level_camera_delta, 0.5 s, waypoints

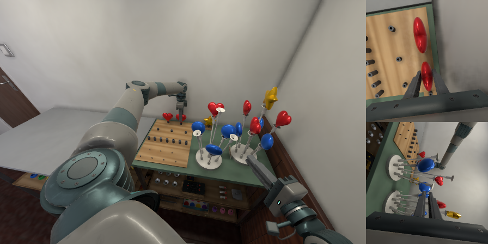R 263 411 282, -21 12 97, -2 -99 12, 9. L -15 584 789, 0 100 0, 17 0 99, 35. Base. Head 46 38. Camera 651, 0 62 79, 100 0 0

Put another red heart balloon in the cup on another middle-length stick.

R500500500500500500501 L555323437505477502499 B500500500 E499500
